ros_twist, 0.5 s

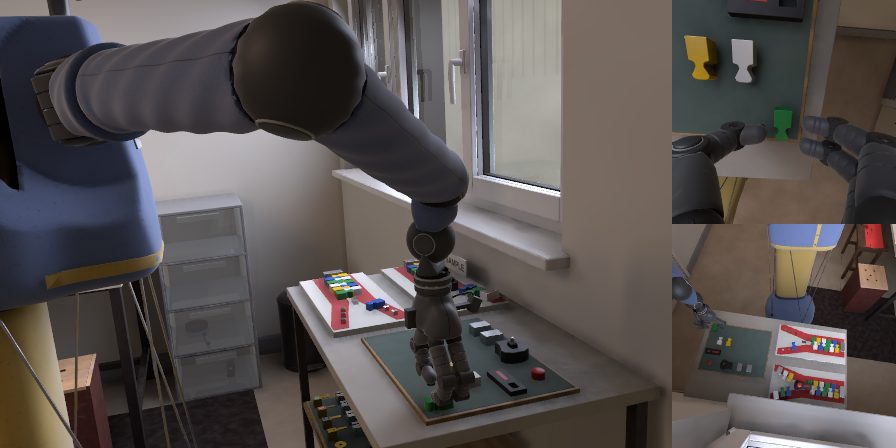R 541 -530 42, 1 0 -100, -15 -99 0, 39, tips 0 -32 159, 15 30 160, -15 30 160. Camera 59 -1309 537, 37 90 -21, 92 -39 -7

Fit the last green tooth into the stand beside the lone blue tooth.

twist: {linear: {x: 0.000, y: 0.003, z: -0.026}, angular: {x: 0.00, y: 0.00, z: -0.02}}
gripper: {position: 0.028}
thumb: {thumb_x: 0.000, thumb_y: 0.013, thumb_z: -0.002}
index: {index_x: 0.000, index_y: -0.010, index_z: 0.000}
middle: {middle_x: 0.000, middle_y: -0.012, middle_z: 0.000}
